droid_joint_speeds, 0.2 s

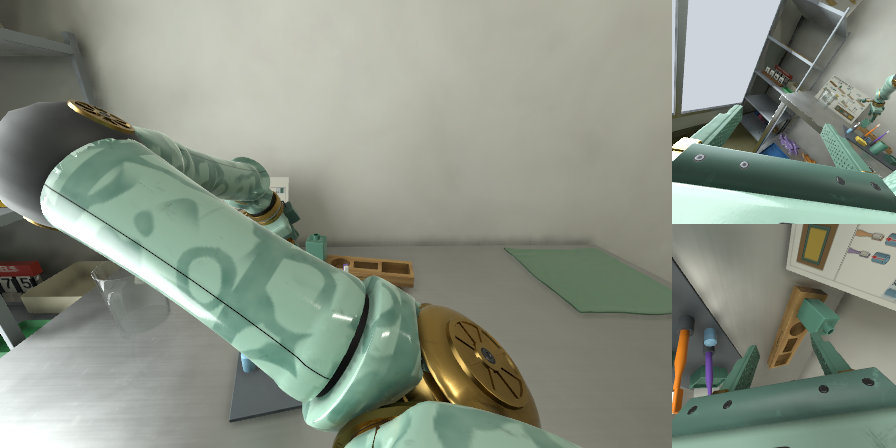R joints 131 -6 109 102 24 49 -117, 355 -618 153, -24 -52 -82, 57 -76 31, 72. L joints -18 38 62 130 -83 78 -47, 364 381 193, 74 -66 -12, -62 -74 26, 110. Torso joints 273. Base. Head -75 23. Camera 117 -89 445, 24 -89 -38, -96 -26 0

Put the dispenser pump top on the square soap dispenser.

[-0.02, -0.10, -0.06, 0.02, 0.01, 0.52, 0.37, 0.35, 0.00, 0.00, 0.00, 0.00, 0.00, 0.00, 0.00, 0.00, 0.000, 0.000, 0.000, 0.00, 0.00, 0.00]
